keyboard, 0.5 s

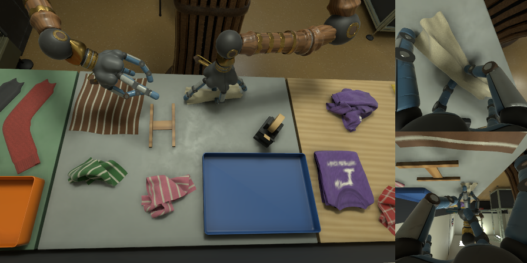R -145 661 446, 77 64 0, 45 -54 71, 27, tips 0 -24 179, 139 0 161, 0 22 179, -140 0 160. L 132 777 491, 1 100 0, -21 0 98, 30, tips 0 24 178, 131 0 169, 0 -25 179, -131 0 169. Base. Camera 800, 6 93 37, 100 -7 0

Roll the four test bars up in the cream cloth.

L> r5 x13 thumb 0 5 2 index 5 0 -3 middle 0 -8 4 ring -5 0 -3
